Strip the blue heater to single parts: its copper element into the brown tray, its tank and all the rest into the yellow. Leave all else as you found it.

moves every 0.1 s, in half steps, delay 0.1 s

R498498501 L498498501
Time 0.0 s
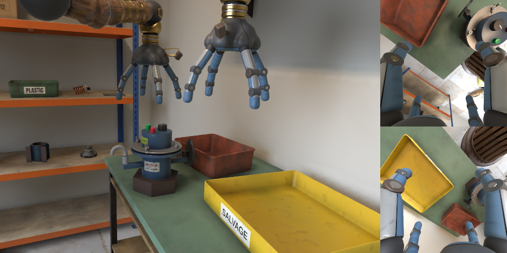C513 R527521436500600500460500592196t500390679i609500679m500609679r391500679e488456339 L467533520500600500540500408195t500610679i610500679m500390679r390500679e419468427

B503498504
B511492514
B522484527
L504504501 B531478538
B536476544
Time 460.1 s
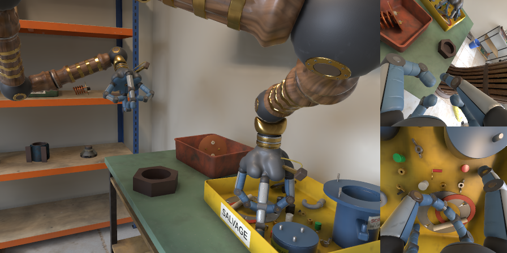C513 R553596430501600500404501527008t500487662i615500677m500514663r382500676e543490332 L448545534536565433530424443014t500500678i534500632m500466632r466500632e334532538

Rt500494500i506500497m500506500r495500498
Rt500489500i513500494m500510500r489500494
Ri521500488r477500486
Ri520500487r478500485
Ri514500490m500502501r485500489
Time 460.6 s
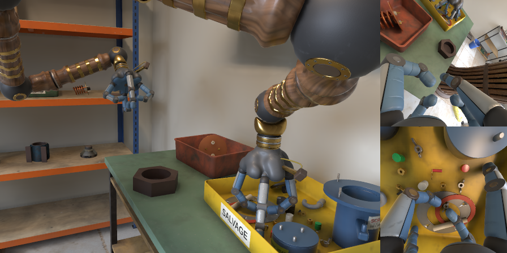C513 R553596430501600500404501528028t500476662i631500669m500524662r367500668e543490332 L448545534536565433530424443014t500500678i534500632m500466632r466500632e334532538

Ri511500491r492500493
R499496498i507500494
R499478498t500500501
R498458499
R498436499i501500499r499500499
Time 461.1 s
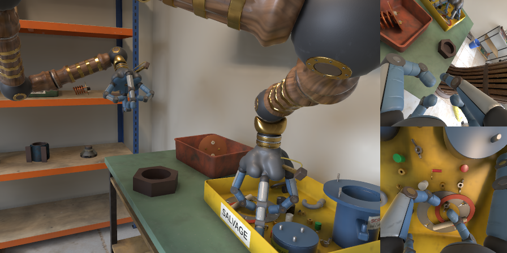C513 R553593430501600500404501528030t500475663i645500658m500525663r355500658e543488331 L448545534536565433530424443014t500500678i534500632m500466632r466500632e334532538

R493422496
R484418489e506454485
R470422481499500502500e504454480
R460428474
R451434469
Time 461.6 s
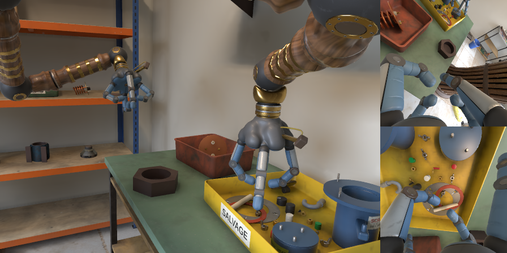C513 R549573427501600500404501528030t500475663i646500658m500525663r354500657e544476325 L448545534536565432530424443014t500500678i534500632m500466632r466500632e334532538

R447442468
R450450471
R462464479
R475476485
R486488492
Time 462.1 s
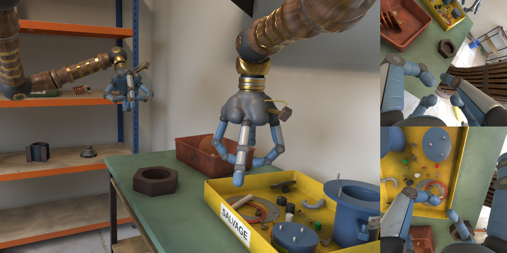C513 R537560420501600501404501528030t500475663i646500658m500525663r354500657e541470317 L448545534536565433530424443014t500500678i534500632m500466632r466500632e334532538

hold
hold
hold
hold
hold
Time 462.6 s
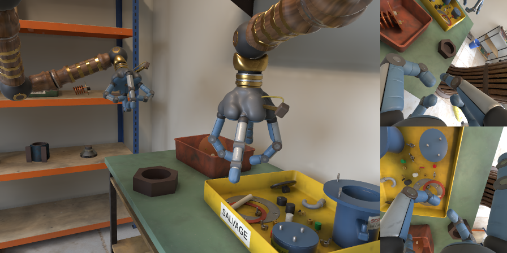C513 R536559420500600500404500528030t500475663i646500658m500525663r354500657e541470317 L448545534536565433530424443014t500500678i534500632m500466632r466500632e334532538

hold
hold
hold
hold
hold
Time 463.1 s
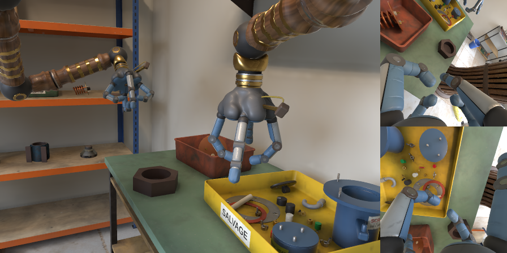C513 R536559420500600500404500528030t500475663i646500658m500525663r354500657e541470317 L448545534536565433530424443014t500500678i534500632m500466632r466500632e334532538

hold
hold
hold
hold
hold
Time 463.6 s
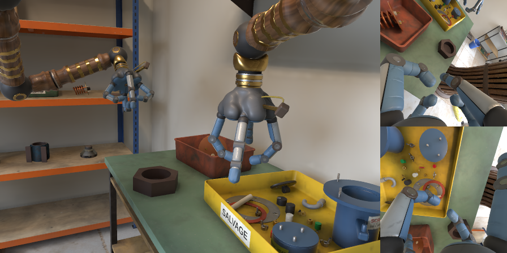C513 R536559420500600500404500528030t500475663i646500658m500525663r354500657e541470317 L448545534536565433530424443014t500500678i534500632m500466632r466500632e334532538

done
